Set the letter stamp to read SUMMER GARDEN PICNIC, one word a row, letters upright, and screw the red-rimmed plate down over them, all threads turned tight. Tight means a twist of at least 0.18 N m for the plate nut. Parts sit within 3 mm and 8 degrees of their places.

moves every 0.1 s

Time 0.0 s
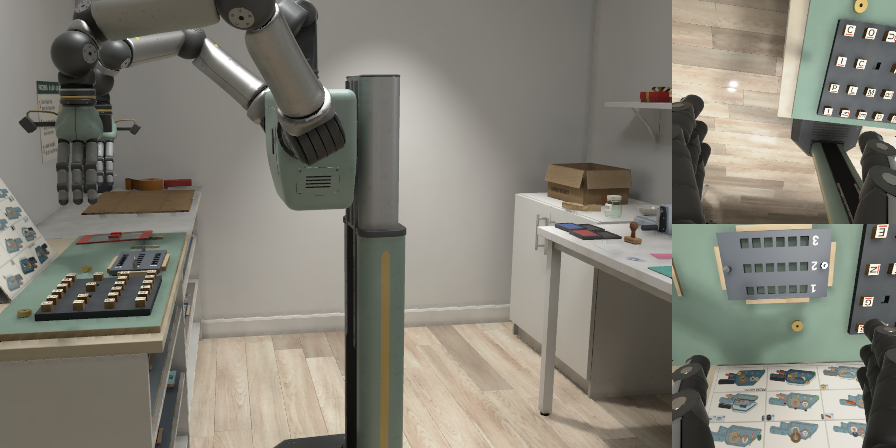C511 R355549677500600499519499402126t500425645i523574647m500574647r477574647e400464738 L387540554499600500481500598126t500576645i523426647m500426647r477426647e463461550

R501499501 L501499501
B501495499
B503483496
B506467493
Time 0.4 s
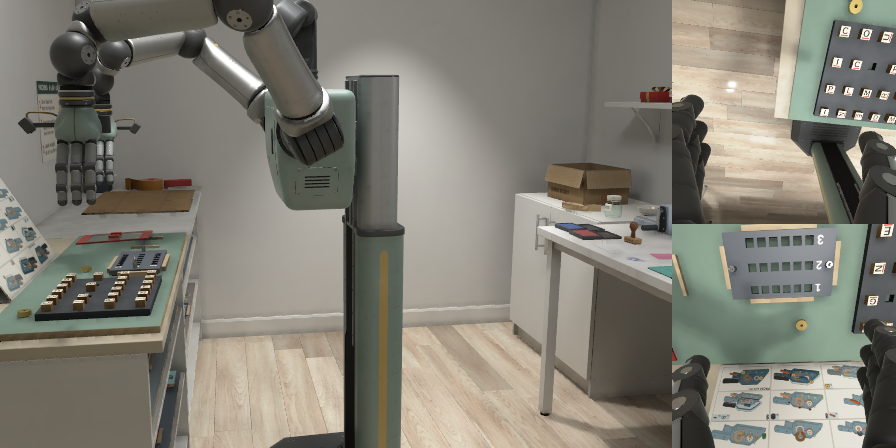C511 R354549681500600500518500402126t500425645i523574647m500574647r477574647e400464741 L385541558499600501481499598126t500576645i523426647m500426647r477426647e461461553

B509454490
B510450488
B508454489
B506464492
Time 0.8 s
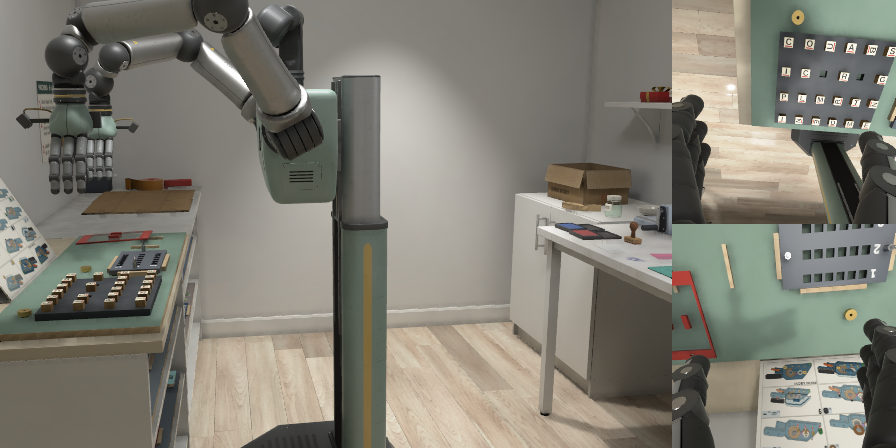C511 R345550709501600499515499401126t500425645i523574647m500574647r477574647e394464763 L372540584500600499485501599126t500576645i523426647m500426647r477426647e450461573

B504480496
hold
hold
hold
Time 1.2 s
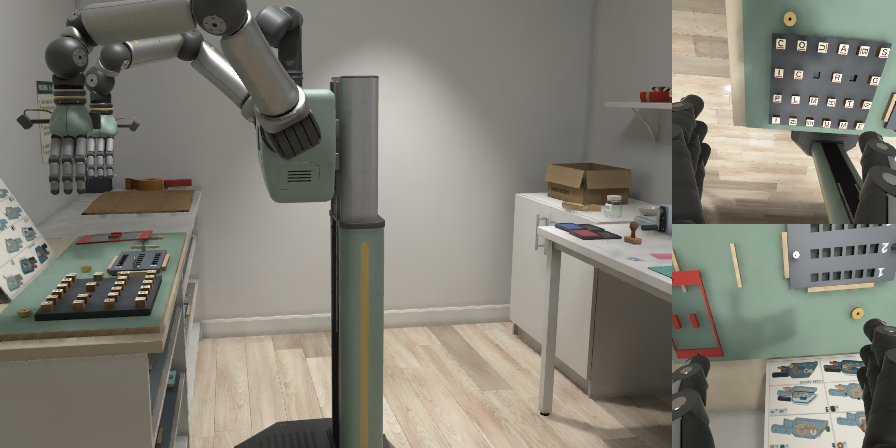C511 R346549709500600500515500401126t500425645i523574647m500574647r477574647e393464768 L372541584499600500485500599126t500576645i523426647m500426647r477426647e448461578

hold
hold
hold
hold
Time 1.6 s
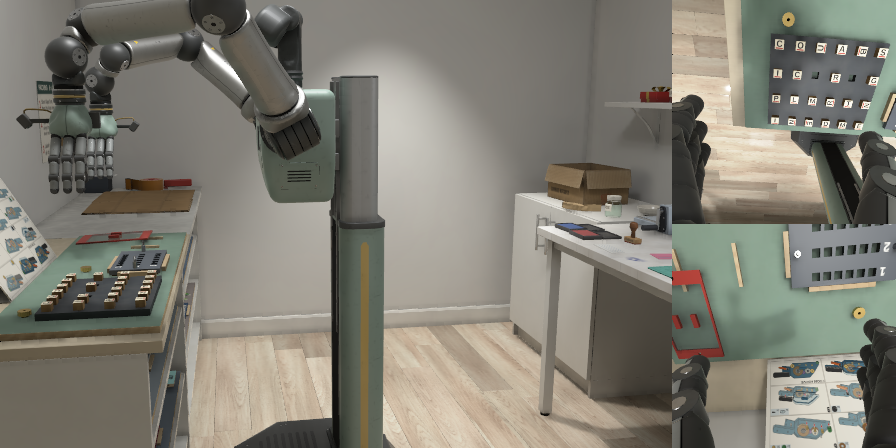C511 R345549711500600499514499401126t500425645i523574647m500574647r477574647e393464768 L371540586499600500485500599126t500576645i523426647m500426647r477426647e447461578

hold
hold
hold
Li500498499r500498499
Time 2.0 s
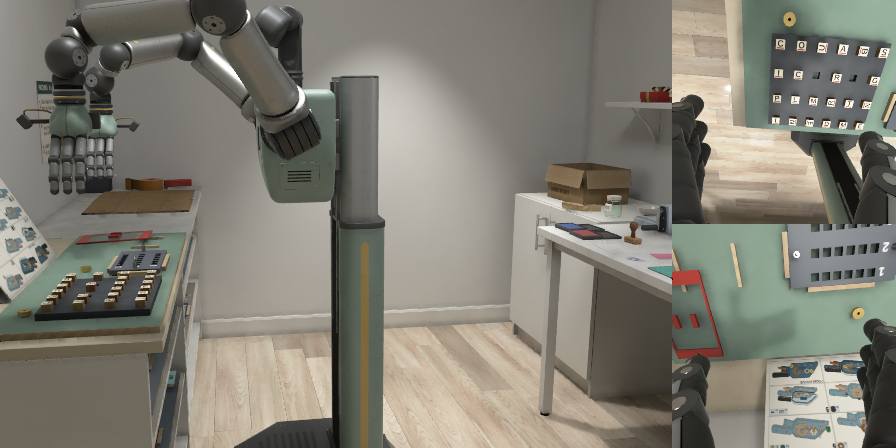C511 R345549710500600500514499401126t500425645i523574647m500574647r477574647e393464768 L372540585499600500485500599126t500576645i523426647m500426647r477426647e447461578

Li500491496r500491496
Li500483491r500483491
Li500481489r500481489
Li500480487r500480487
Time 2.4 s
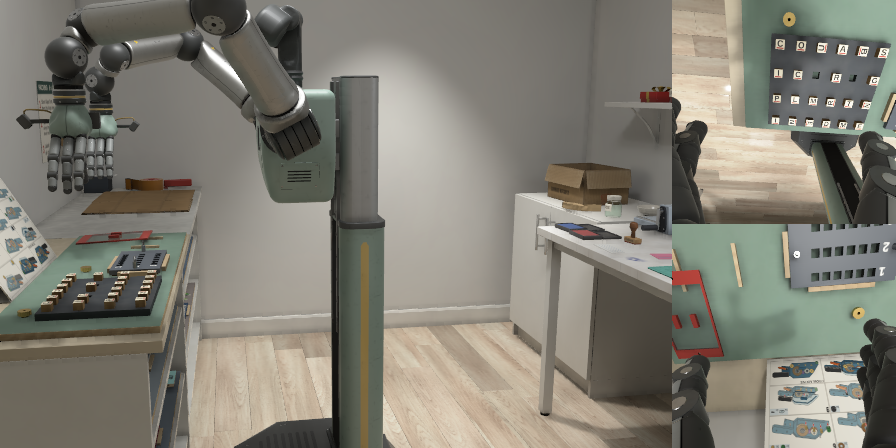C511 R345549710500600499514499401126t500425645i523574647m500574647r477574647e393464768 L372540585499600500485500599126t500576645i523409638m500426647r477409638e447461578

Li500486490r500486490
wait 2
Li500498498r500498498
Ri500502499r500502499
Ri500510496r500510496 Li500497497r500497497
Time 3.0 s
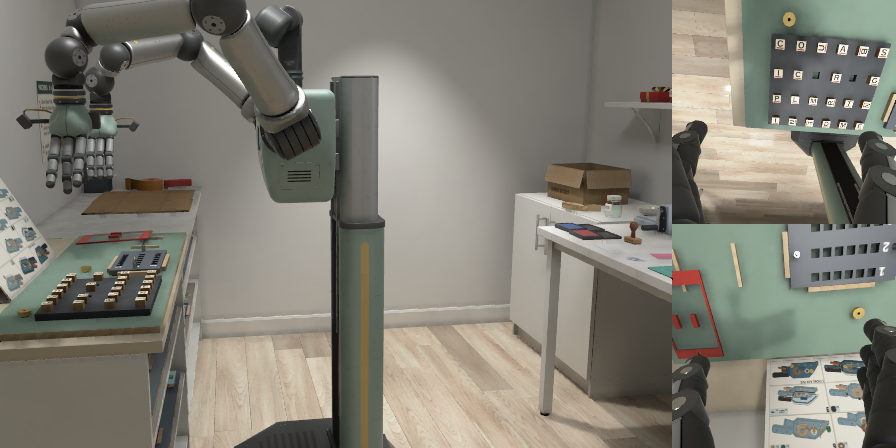C511 R345549710500600499514499401126t500425645i523574647m500574647r477574647e393464768 L372540585499600500485500599126t500576645i523400631m500426647r477400631e447461578

Ri500517491r500517491
Ri500516492r500516492 Li500497497r500497497
Ri500516490r500516490
Ri500513491r500513491
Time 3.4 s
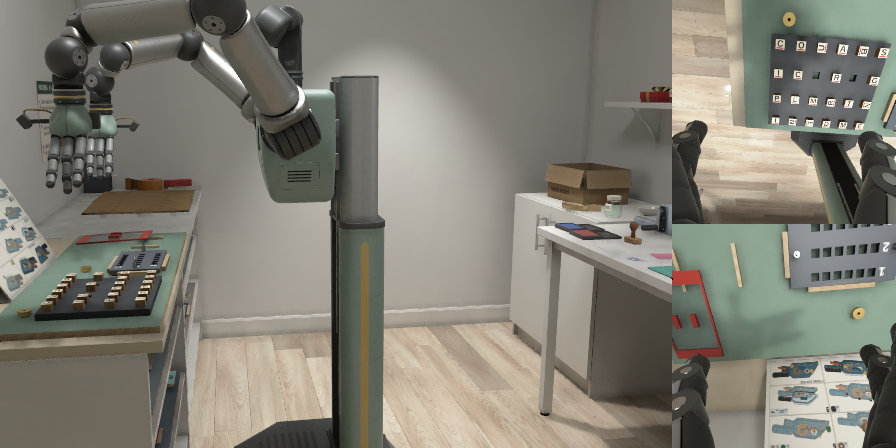C511 R345549710500600499514499401126t500425645i523593637m500574647r477593637e393464768 L372540585499600500485500599126t500576645i523400631m500426647r477400631e447461578

hold
Ri500505495r500505495
Ri500504497r500504497
Ri500503497
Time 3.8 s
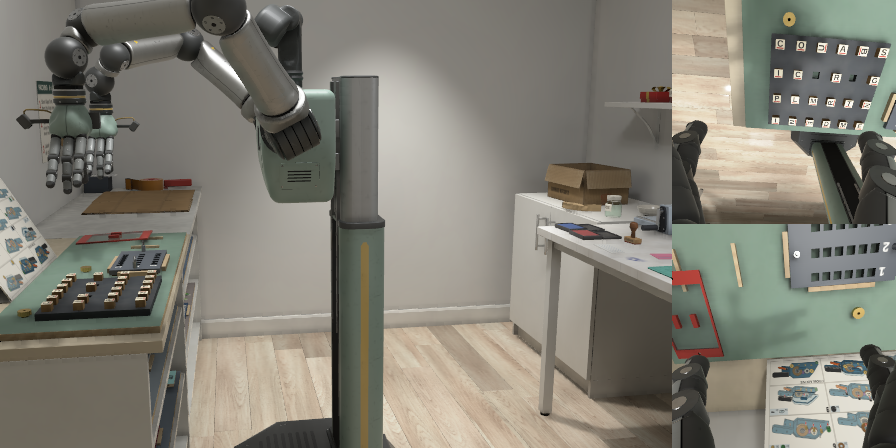C511 R345549710500600499514499401126t500424645i523600632m500574647r477600632e393464768 L372540585499600500485500599126t500576645i523400631m500426647r477400631e447461578

L503499500500499500500
L505500498501497500500
L507500495502496500500
L510500493502494500500e506501497
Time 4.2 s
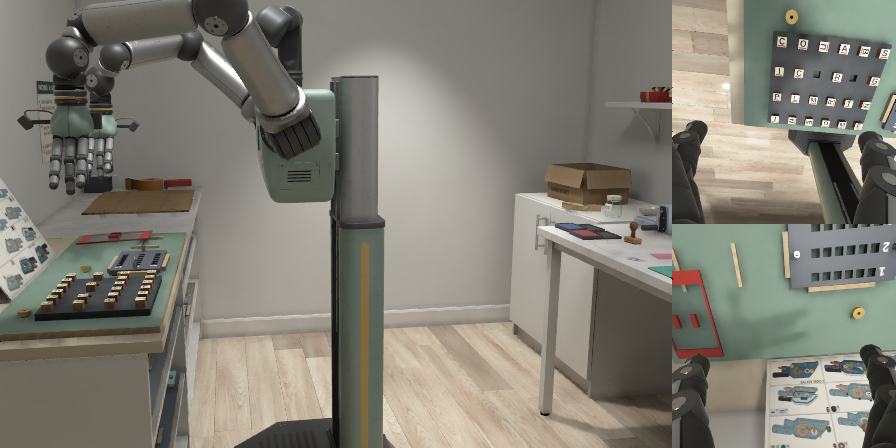C511 R345549710500600499514499401126t500424645i523603629m500574647r477602629e393464768 L373541584499600502482498598126t500576645i523400631m500426647r477400631e449462576

L513501491503492499500e509500496
L516502490504491499500e512502493
L518503489505489499500e515504491
L520504488506487499500e517505490
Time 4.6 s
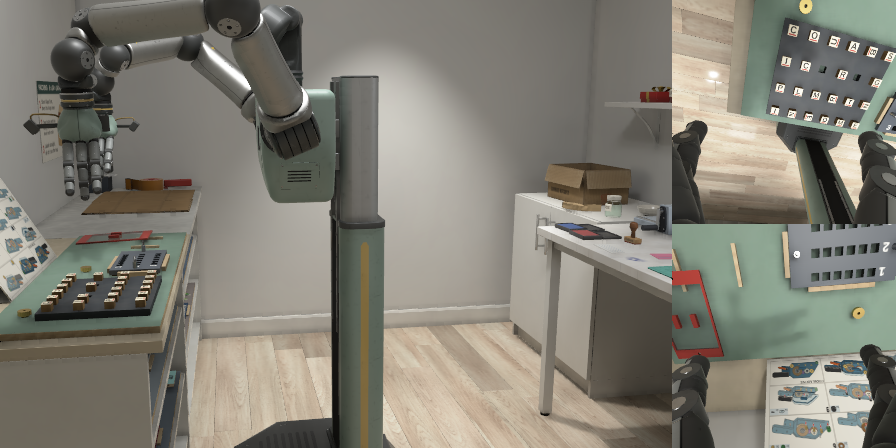C511 R345549710500600499514499401126t500424645i523603629m500574647r477603629e393464768 L379542579500600508468493594126t500576645i523400631m500426647r477400631e455462573

L521505488507486499500e518506489
L523506489507485498500e520508488
L524507489508485498500e521510488
L524508490509484498500e523512488
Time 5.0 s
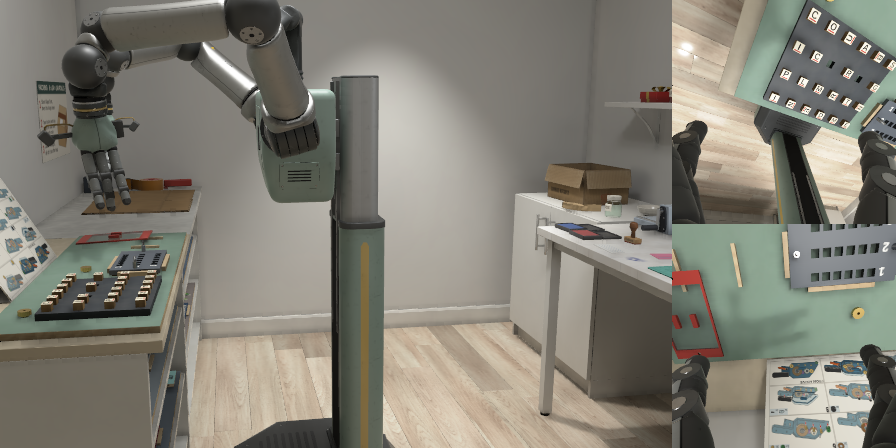C511 R345549710500600499514499401126t500424645i523603629m500574647r477603629e393464768 L389545574499598519448483584126t500576645i523400631m500426647r477400631e465466567

L523510492510483498500e523514488
L522511494510482498500e523516487
L521512496511483498500e523518487
L521514499512483497500e522521488
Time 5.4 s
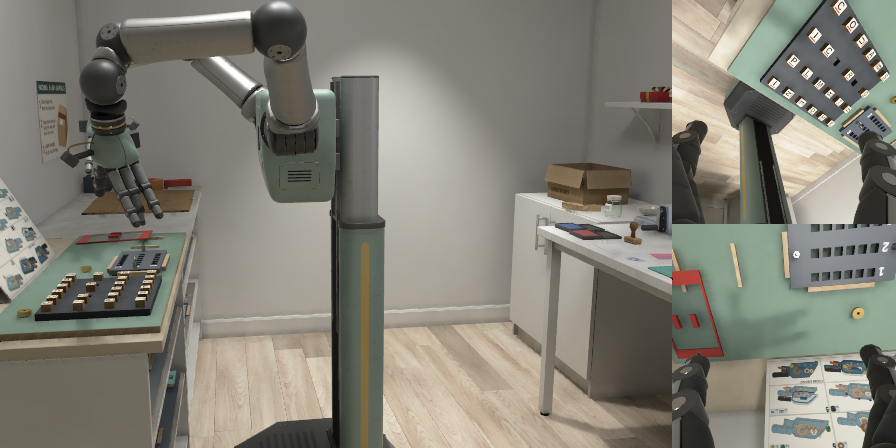C511 R345549710500600499514499401126t500424645i523603629m500574647r477603629e393464768 L398550571495594534428473564126t500576645i523400631m500426647r477400631e477474561

L519516503513483496500e520524488
L516518507514484495500e518526488
L514519512516485495500e516529488
L512520517517486494500e514532488
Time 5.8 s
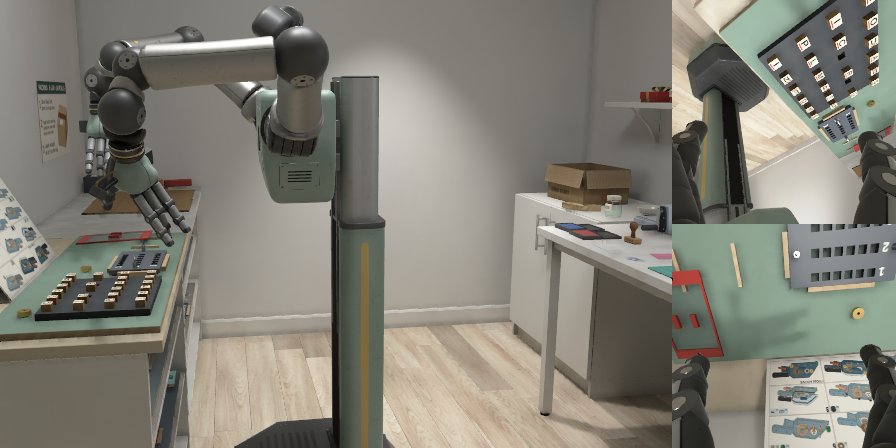C511 R345549710500600499514499401126t500424645i523603629m500574647r477603629e393464768 L405558573490585552413467537126t500576645i523400631m500426647r477400631e486485556

L509520522517487493500e510534489
L506520526517489492500e505535490
L503518531518491491500e501538490
L500516534517492490500e497539491
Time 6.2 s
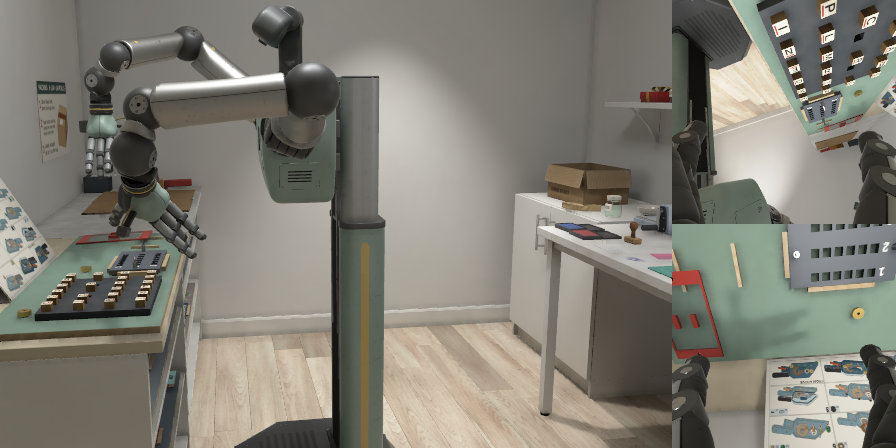C511 R345549710500600499514499401126t500424645i523603629m500574647r477603629e393464768 L407566584489570571405472513126t500576645i523400631m500426647r477400631e489501551

L497514535516494490500e494537492
L494512535514496490500e488535493
L491509533512497490500e483534495
L488507531509497490500
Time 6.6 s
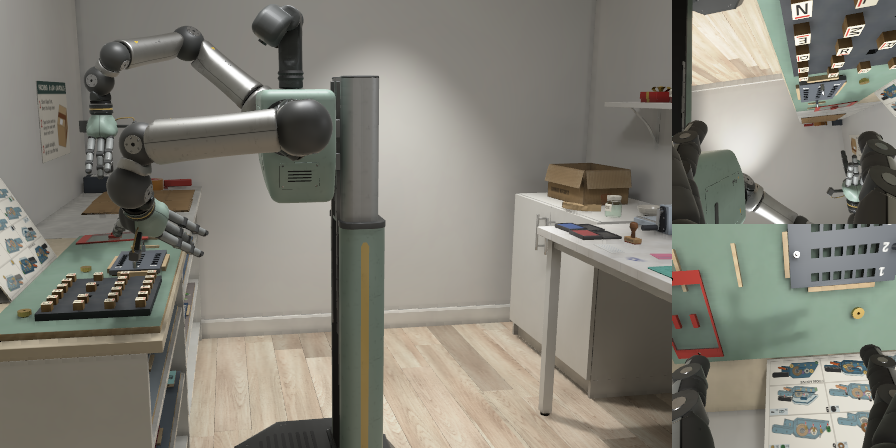C511 R345549710500600499514499401126t500424645i523603629m500574647r477603629e393464768 L404572598493554584401486501126t500576645i523400631m500426647r477400631e485515549

L486506528506498491500
L484505526504498491500e477520499
L482503524503498491500e474516500
L480502524501498491500e471512500
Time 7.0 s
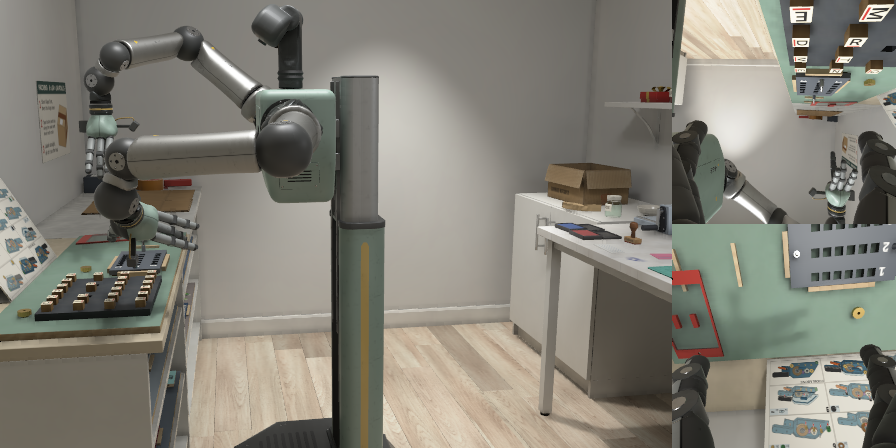C511 R345549710500600500514499401126t500424645i523603629m500574647r477603629e393464768 L397574609498548587400500497126t500576645i523400631m500426647r477400631e476524549

L481502523499499491500e470508502
L482500521497499491500e470504503
L483499520496499491500e469501503
L484498519495500492500e468496504
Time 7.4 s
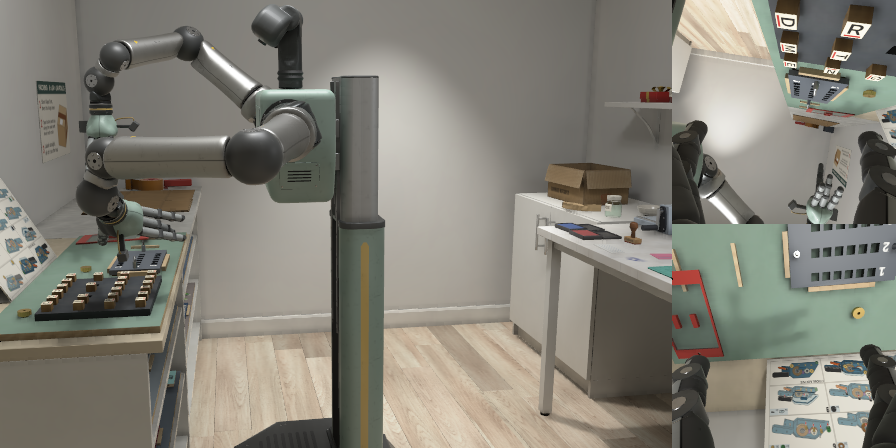C511 R345549710500600500514499401126t500424645i523603629m500574647r477603629e393464768 L389575619503551586401514496126t500576645i523399631m500426647r477399631e463526550

L484497518494500492500e468492506
L483497516492499492500e468489507
L485497513491498493500e472486506
L486496510490498494500i500497497e474481508
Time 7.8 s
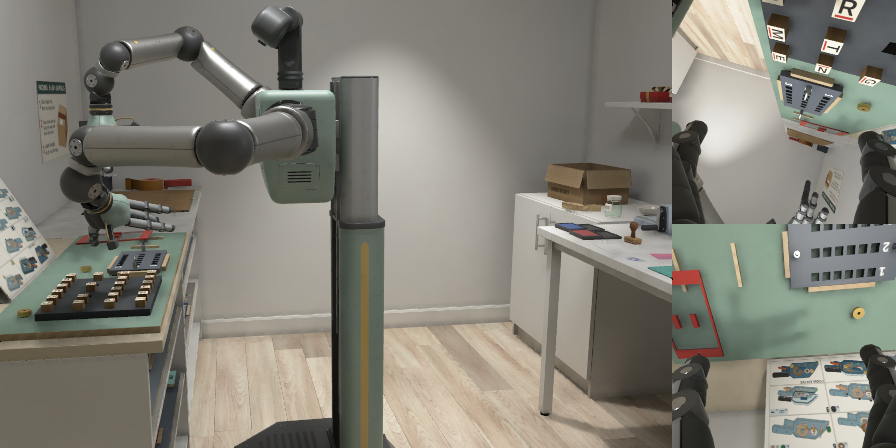C511 R345549710500600500514499401126t500424645i523603629m500574647r477603629e393464768 L382574625509559580404525492126t500576645i523399631m500426647r477399631e451521552

L488495507489498495500e476479508
L489496503487498497500e479478509
L490497498486498498500e482477508
L492496493486499499500e484476509
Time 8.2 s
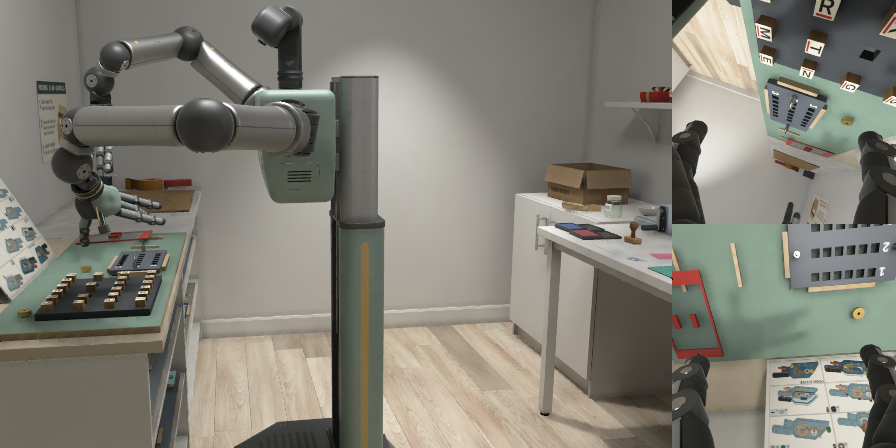C511 R345549710500600500514499401126t500424645i523603629m500574647r477603629e393464768 L376573626510572569405529485126t500576645i523399631m500426647r477399631e442512556

L494496488485500501500e488475508
L495496483484500503500e492476508
L497496480484501504500e495477507
L499495477484502504500e497477507
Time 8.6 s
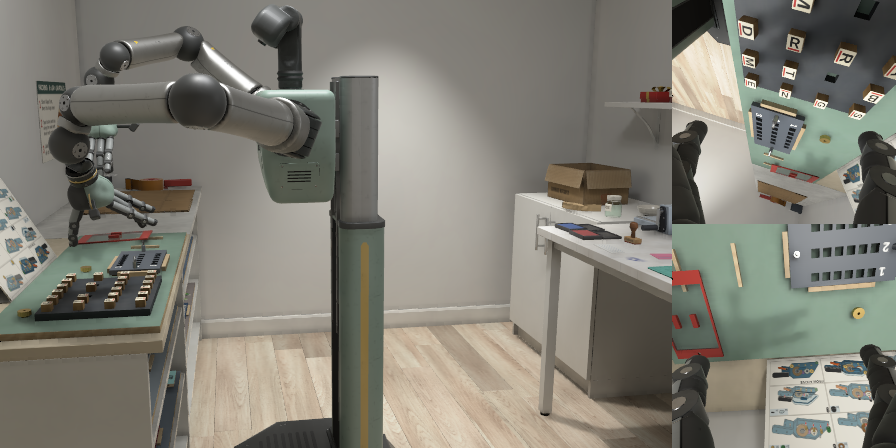C511 R345549710500600499514499401126t500424645i523603629m500574647r477603629e393464768 L374572618508586551405521479126t500576645i523399631m500426647r477399631e440502558

L501494475484503504500e498478507
L502493474485503504500e499480507
L502491474486503503500e500481506
L502491474486503503500e500482506
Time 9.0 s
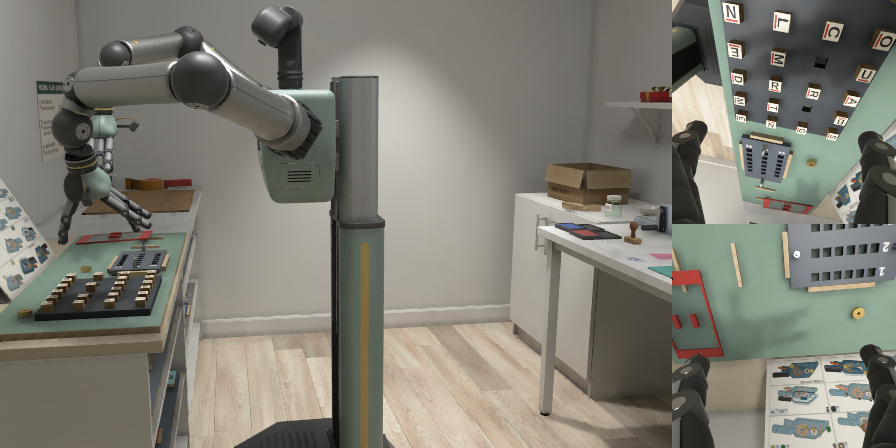C511 R345549710500600499514499401126t500424645i523603629m500574647r477603629e393464768 L374570606504595531403511479126t500576645i523399631m500426647r477399631e441493561

L503491475487503503500e501484506
L504490477488503502500e501485506
L504489479489503502500e501487505
L504490482490502501500e501489504
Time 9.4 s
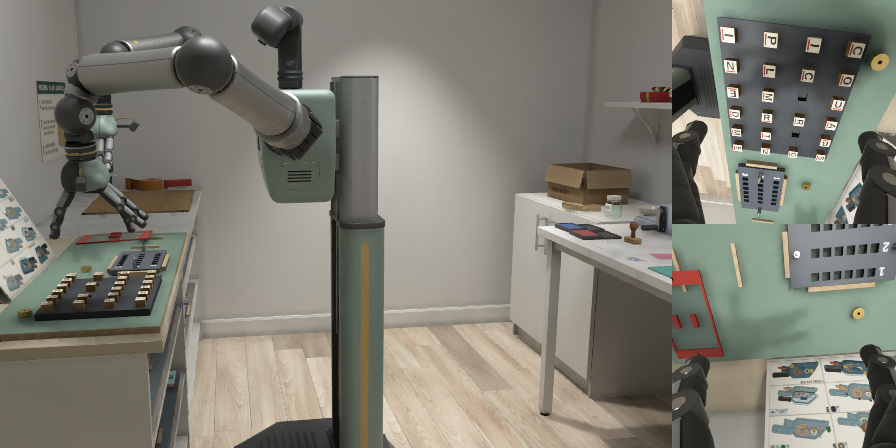C511 R345549710500600499514499401126t500424645i523603629m500574647r477603629e393464768 L375566595501599513402504482126t500576645i523399631m500426647r477399631e443487562

L504492484492502501500e501490504
L503493487493502501500
L503493489494501501500
L503494492496501500500
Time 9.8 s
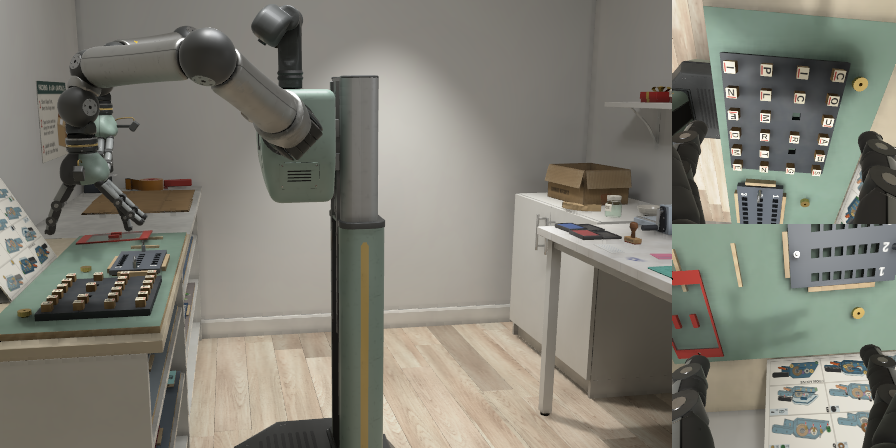C511 R345549710500600499514499401126t500424645i523603629m500574647r477603629e393464768 L376563588500600503401500484126t500576645i523399631m500426647r477399631e444483563

L502496496497500500500
L501497499
hold
L501499501
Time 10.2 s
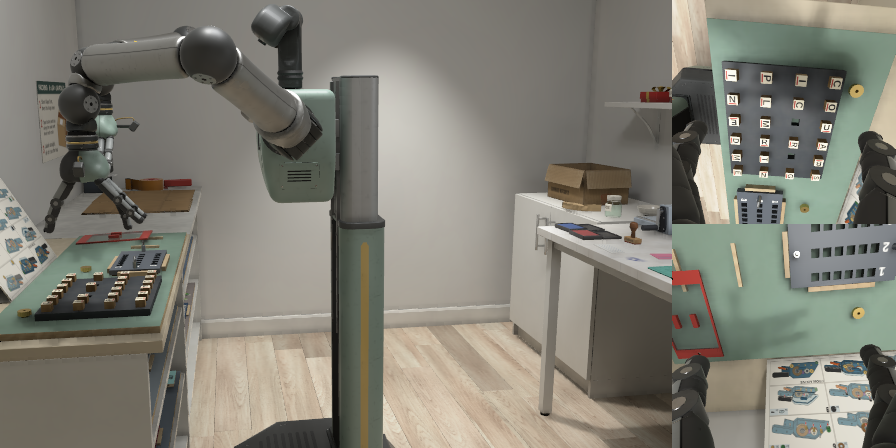C511 R345549710500600499514499401126t500424645i523603629m500574647r477603629e393464768 L376562587500600500401500484126t500576645i523399631m500426647r477399631e444483563

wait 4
L501498502
hold
L501498502
hold
hold
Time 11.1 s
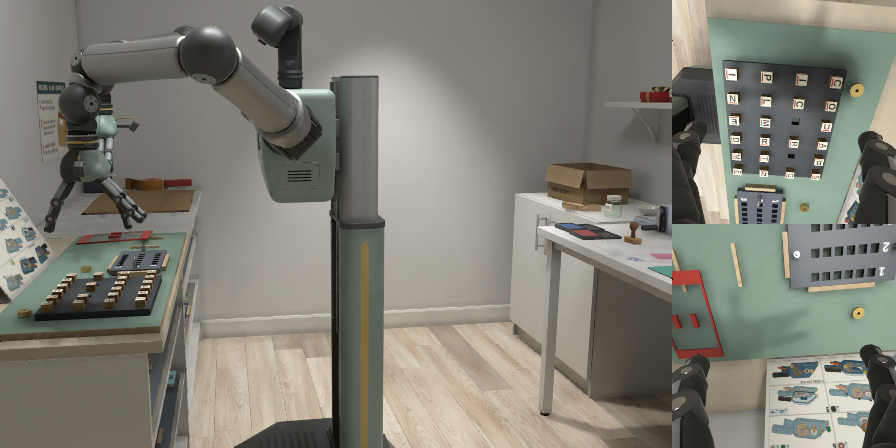C511 R345549710500600499514499401126t500424645i523603629m500574647r477603629e393464768 L376562587500600500401500484126t500576645i523399631m500426647r477399630e444483563

R501501510500494500500t500501500m500499500 L500502505t500499500i500498498m500501500r500499499e496495505
R500503520500488500500t500504500m500496500 L498505509t500496500m500505500e493493507
R499504527500484500500t500508500m500492500 L497506511t500492500m500508500e491494507
R499504529500482500500t500510500m500490500 L497506511t500490500m500510500r500498498e491496506
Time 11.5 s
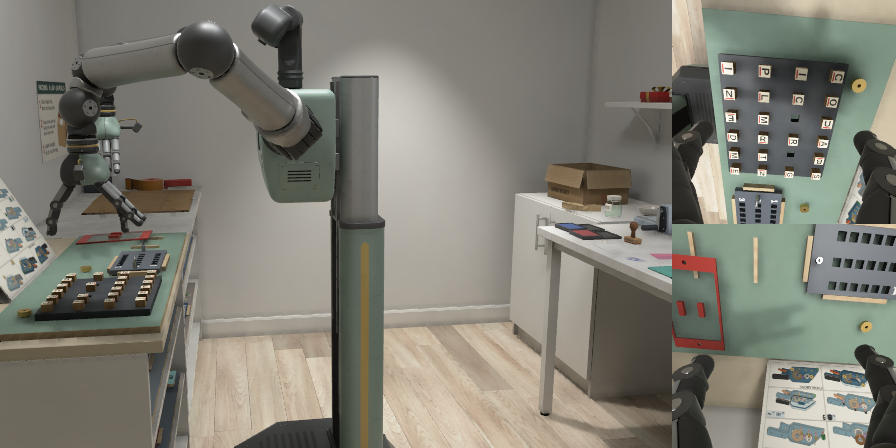C511 R345551718500600500533500406119t500430645i523603629m500567647r477603629e395464773 L375565590500600500401500485120t500570645i523400632m500433647r477400631e443480565

R500505529500481500500t500511500m500490500 L498507510500500499500t500489500m500510500e491498506
R500505528500481500500t500506501m500498501 L498507509t500491500m500510500
R499504528500482500500t500508502i500496503m500485502r500497503 L497506509t500493500m500511500
R499504528500482500500t500496499i500500501m500499499r500500499 L497506509t500494500m500511500
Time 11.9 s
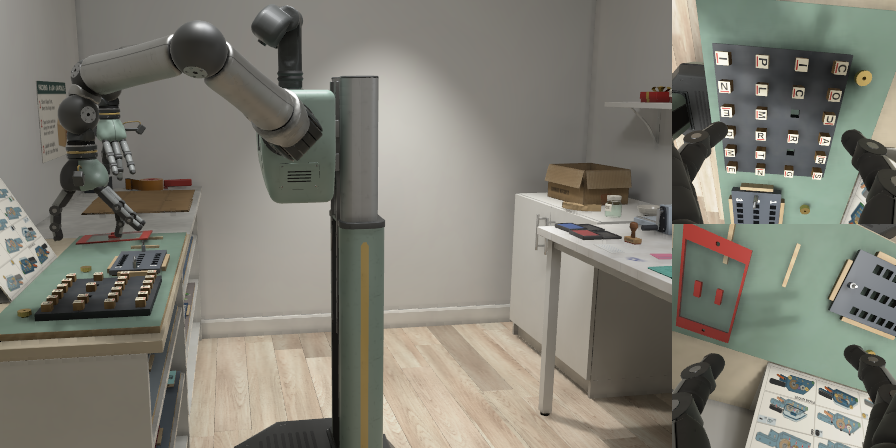C511 R344553730500600499558499418100t500439647i523601630m500556648r477602630e398464781 L373568594501600500401501484097t500560646i523400632m500445647r477400631e439480567

R500505528501482500500t500499499m500499499 L497507510t500494499m500511500
R500504528501481500500t500501498m500503498r500501499e502507516 L497506510t500493499m500511500
R500504528500481500500t500503500m500499500r500502498 L497506509t500493499m500511500
R500505529500482500500t500511501i500497503m500483501r500501499 L497506509500500499500t500492500m500512500
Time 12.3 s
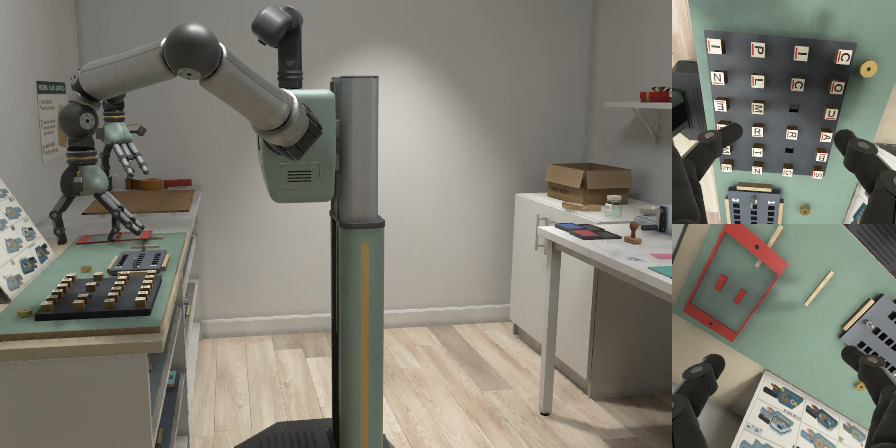C511 R344555742500600500578500438100t500439645i523602629m500557647r477600632e400466789 L372571598502600500401502484077t500553645i523400632m500458647r477400631e436481568

R499505528500482500500t500502500i500501500m500501500r500503498 L497506509t500491500m500512500
R499505528500481500500r500504496 L497507510t500491500m500512500
R499504528501481500500r500503497e503508514 L497507509t500491500m500512500
R500504528501481500500m500504499e503510515 L497507509t500491500m500512500
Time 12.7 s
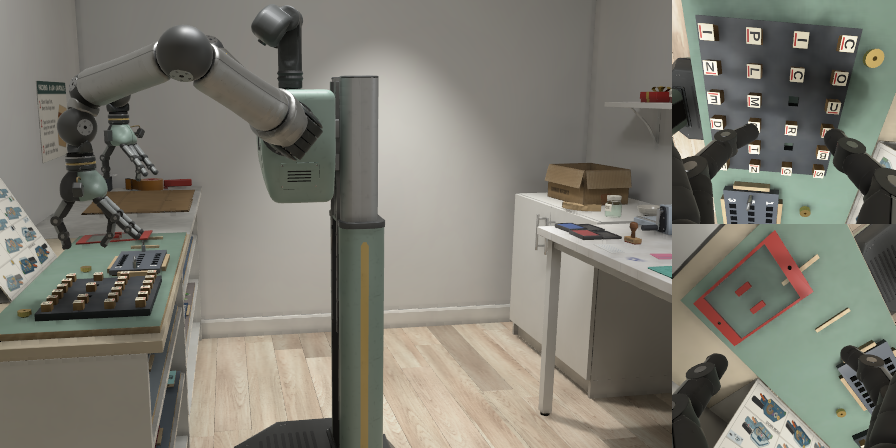C511 R343557755500600500593500462099t500440646i523601630m500557647r477602629e403468796 L370574602502600500401502484054t500543645i523400632m500472647r477400631e432482570

R500505528500482500500e504507513 L498507509t500491500m500506500
R500504528500482500500 L498507509t500490500m500506500
R500504527500482500500 L497507508501500500500t500489500
R500504527501481500500e502511513 L498508508t500488500
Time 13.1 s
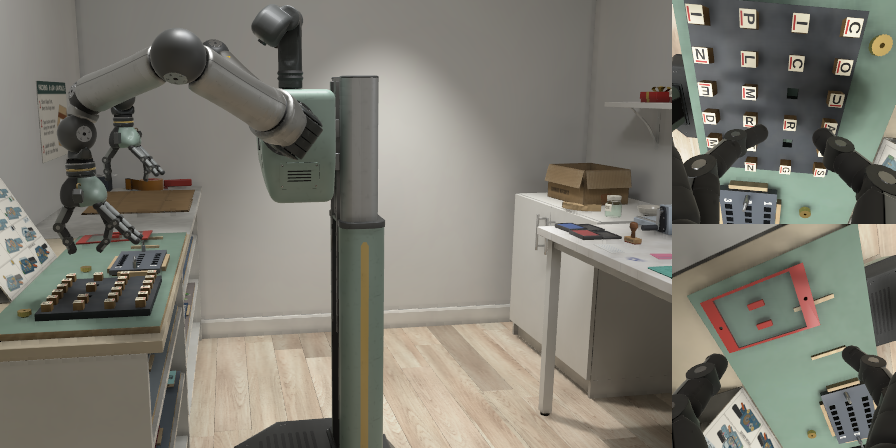C511 R343560767500600500599500489100t500441645i523601630m500558647r477602629e406471802 L368578606503600501401503484036t500533645i523400632m500479647r477400631e429483572

R499504526501482500500 L498507508500500499500t500488500
R500505525500483500500 L497508508t500494499i500498498m500509497r500498499
R500503521500486500500 L497508508t500499500i500497497m500500499r500498498
R501502515500490500500 L498508507t500498500m500499500r500498498
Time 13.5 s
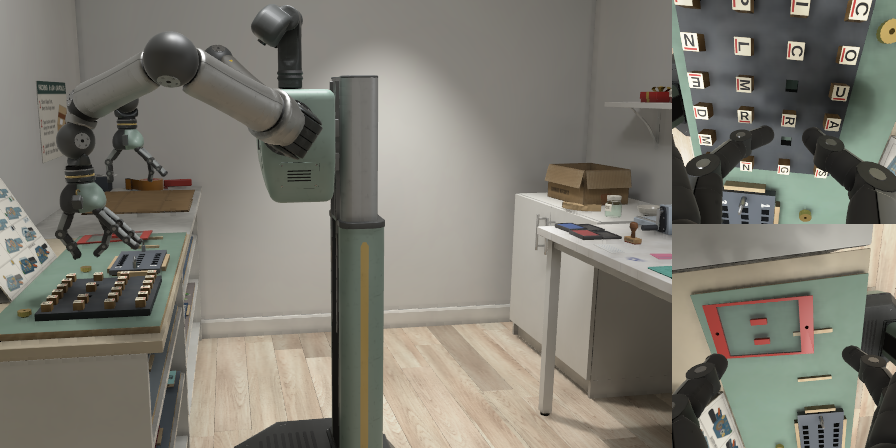C511 R342562777500600500599500512100t500441645i523601630m500558647r477602629e408474808 L367581610504600500401504484025t500525645i523401632m500483645r477399630e425484574

R501500507 L498509506t500497500m500496501
L498509506
L498509506
L499510506
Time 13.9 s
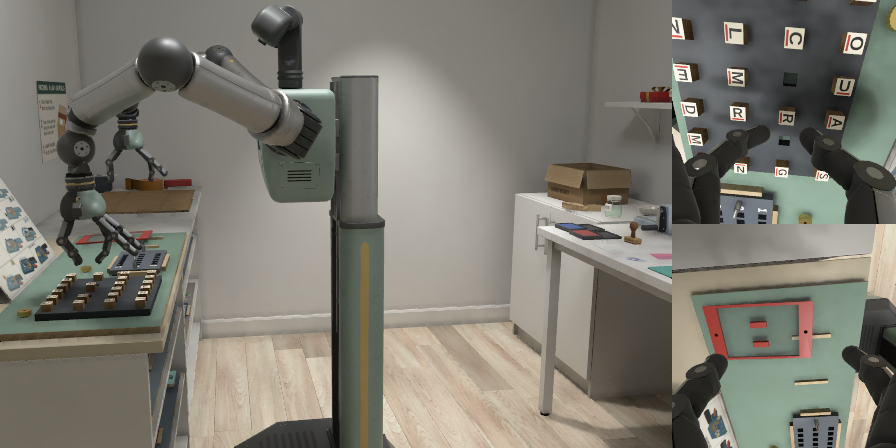C511 R342562778500600500599500515100t500441645i523601630m500558647r477602629e409475808 L365586612504600500401504484025t500523645i523401632m500480646r477398629e422486576

L499510505500500499500
R502499500500499500500 L499510504
L500511503
L500510503
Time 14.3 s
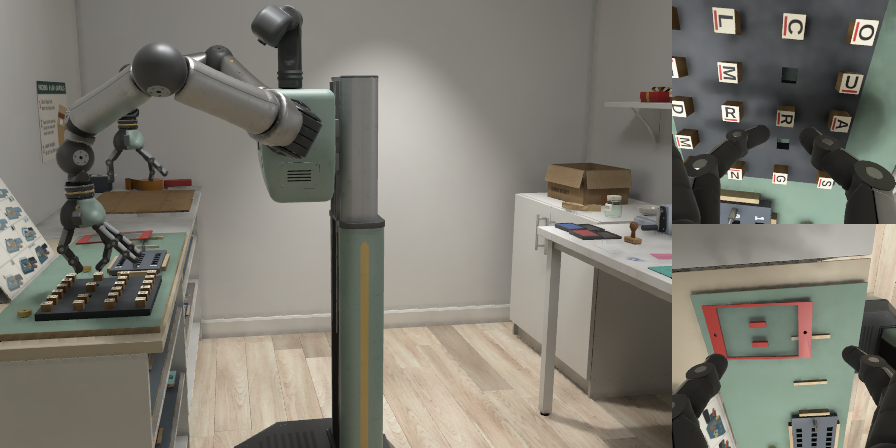C511 R342562778500600500599500515100t500441645i523601630m500558647r477602629e409475808 L365591614505600500401505484025t500522645i523401632m500480646r477398629e419489577

R501499499 L500511502
L500511501
L501512500
L501512500
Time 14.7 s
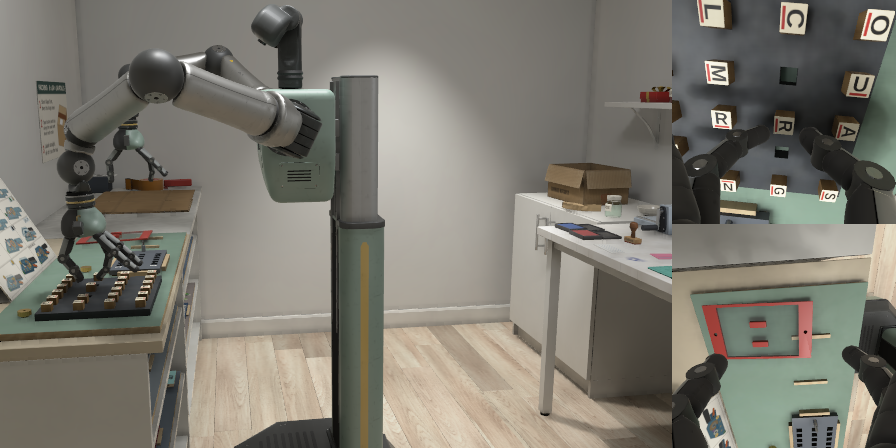C511 R342562778500600500599500515100t500441645i523601630m500558647r477602629e409475808 L364596614505600500401505484025t500522645i523401632m500480646r477398629e417491578

L501511500
L501509500
L501506500
hold
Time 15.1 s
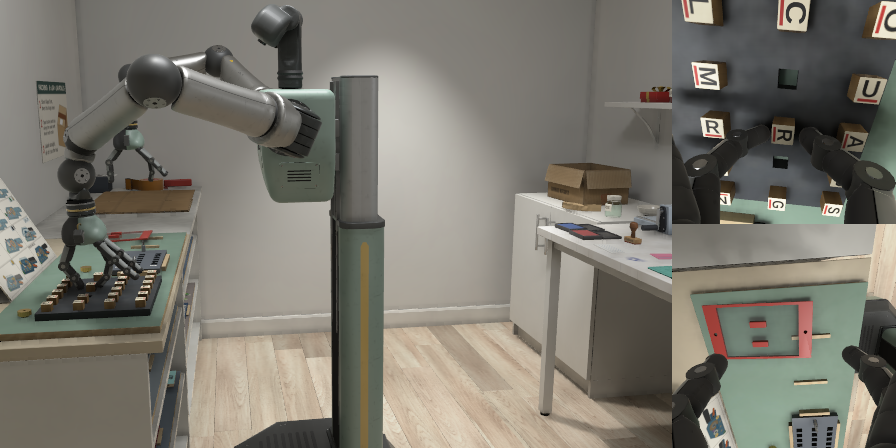C511 R342562778500600500599500515100t500441645i523601630m500558647r477602629e409475808 L364600615505600500401505484025t500522645i523401632m500480646r477398629e416494578

hold
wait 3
R502498500 L502499498
hold
hold
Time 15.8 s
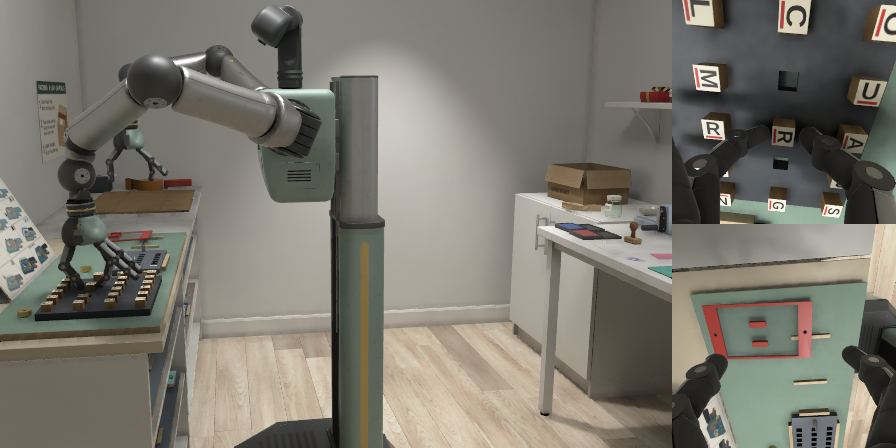C511 R342562778500600500599500515100t500441645i523601630m500558647r477602629e409475808 L364600614505600500401505484025t500522645i523401632m500480646r477398629e416494577

hold
L501500500t500498500i500497497m500501500
L501501499t500495500m500504500e499507498
L502501499
L502499499t500495500m500504500
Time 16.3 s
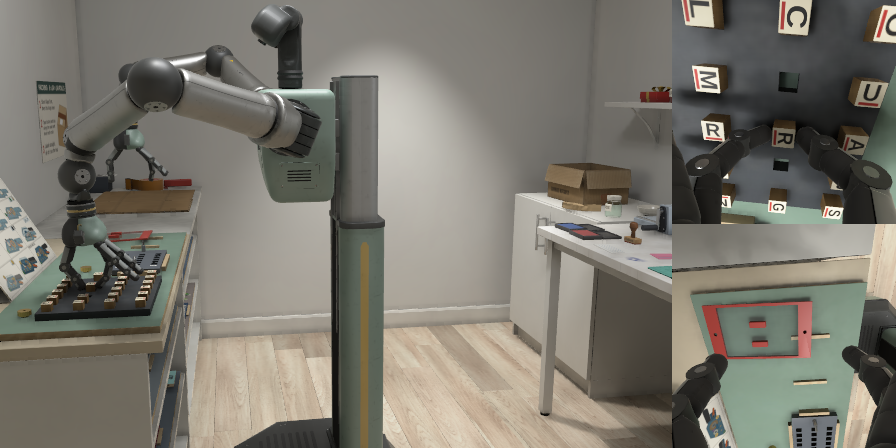C511 R342562778500600500599500515100t500441645i523601630m500558647r477602629e409475808 L365600614505600500401505484019t500519645i523401633m500483646r477398629e417495577

L501491500t500495500m500504500
L501483501t500499500m500501500
L500474506t500494497i500498498m500510496r500502502
L500470514t500489495i500501501m500519492r500506505
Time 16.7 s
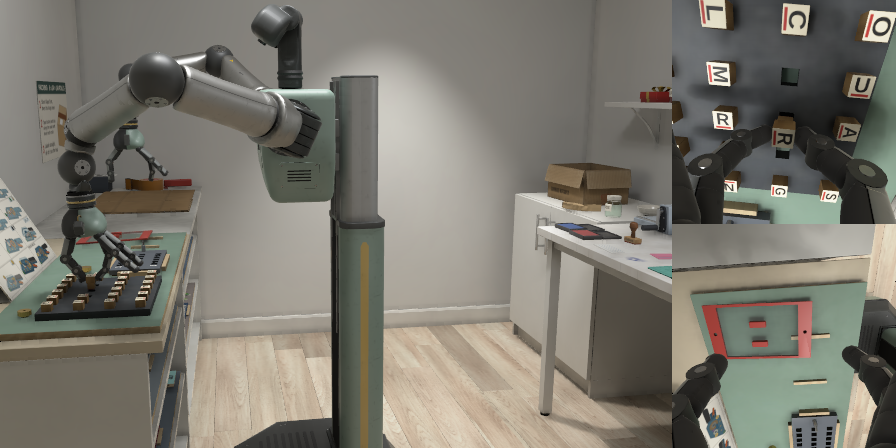C511 R342562778500600500599500515100t500441645i523601630m500558647r477602629e409475808 L365594615505600500401505484016t500517645i523402633m500484647r477398629e418492577

L498474529t500485493i500504503m500524489
L497483543i500505504m500522490r500506505
L496492550t500485494i500506504m500523490r500506505
L496498552i500506504r500507505e476497533
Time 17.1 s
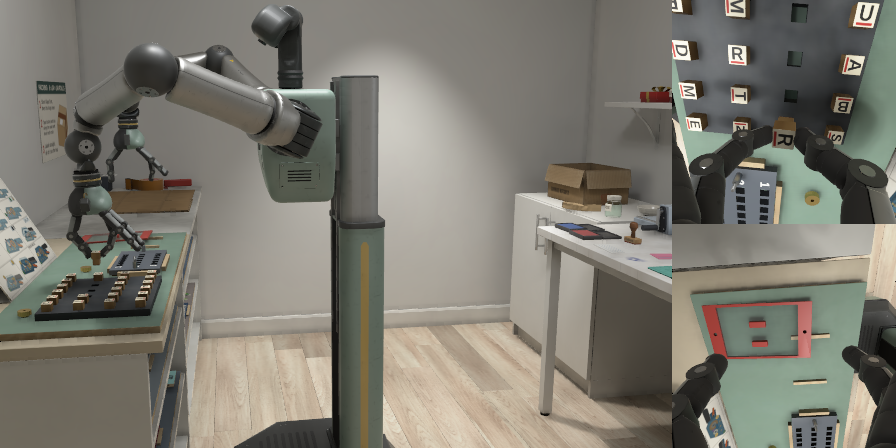C511 R342562778500600500599500515100t500441645i523601630m500558647r477602629e409474808 L363586632505600500401505484013t500516644i523407637m500485646r477404635e412488585

L496500552r500507505e477498535
L497500552i500506504e478501535
L497500552i500506504m500523489r500505503e479503537
L496499552e480503540
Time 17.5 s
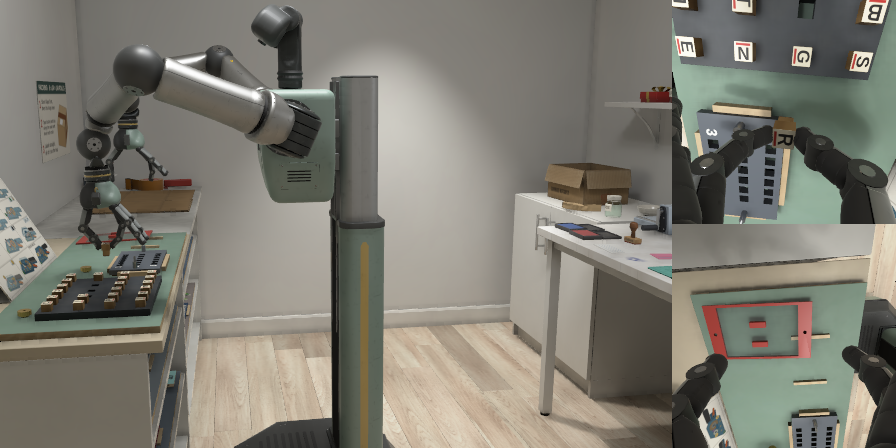C511 R342562778500600500599500515100t500441645i523601630m500558647r477602629e409475808 L361586655505600500401505484013t500516644i523413641m500485646r477411640e402488601

L496499552e482503541
L496499552i500500499r500503502e484504543
L497500551e487505543
L497500548i500500499r500503501e490505542
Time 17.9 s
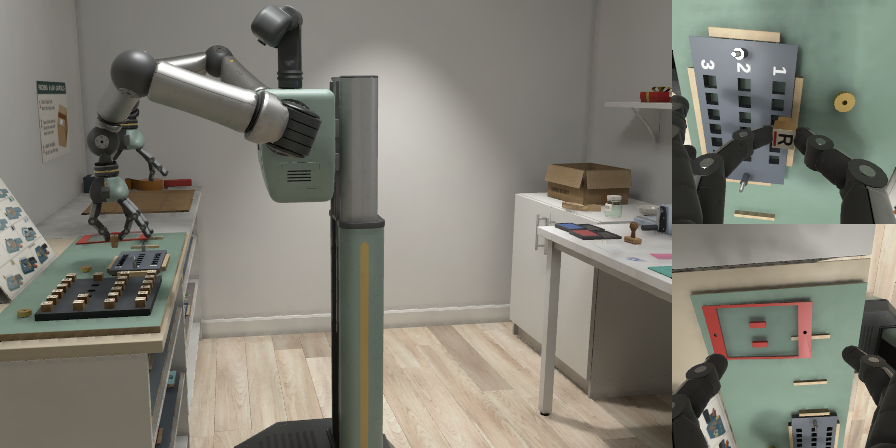C511 R342562778500600500599500515100t500441645i523601630m500558647r477602629e409475808 L359586677505600500401505484013t500516644i523416642m500485646r477415642e396489620

L497502544i500504502r500501500
L498506536i500506503
L499512527i500506503r500503501
L499516518
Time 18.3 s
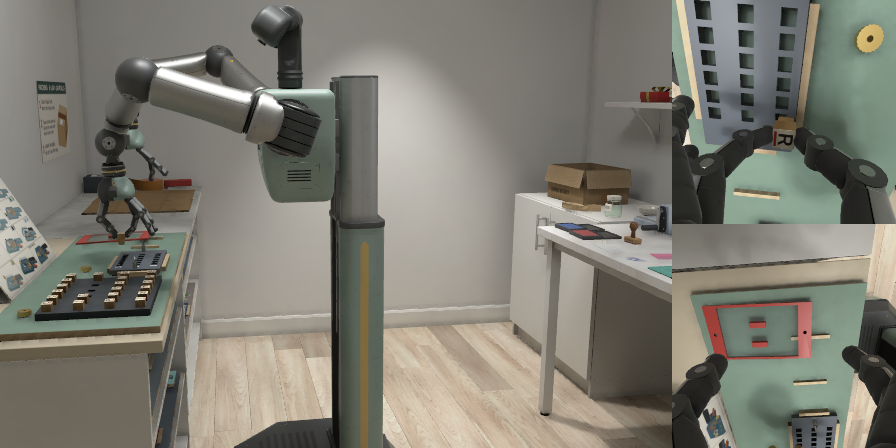C511 R342562778500600500599500515100t500441645i523601630m500558647r477602629e409474808 L358589694505600500401505484013t500516644i523421644m500485646r477417643e393493635

L500516508
L501513502r500503501
L501507499
hold
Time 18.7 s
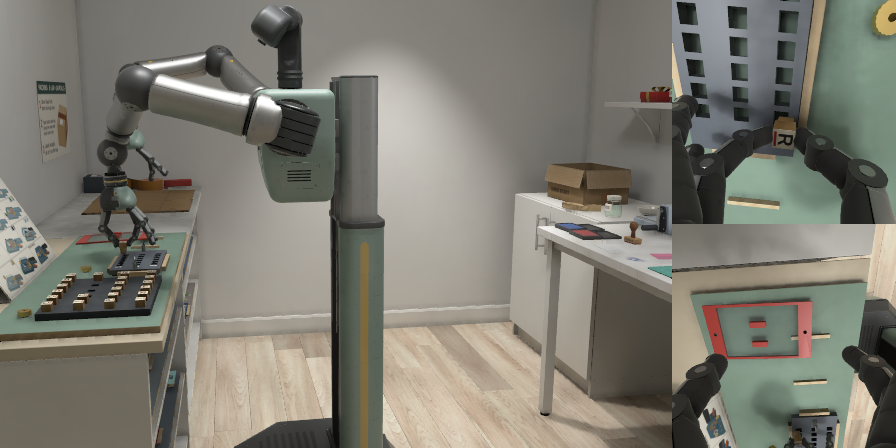C511 R342562778500600500599500515100t500441645i523601630m500558647r477602629e409474808 L358595697505600500401505484013t500516644i523422645m500485646r477422645e392497637

L502499499
hold
hold
L502499499
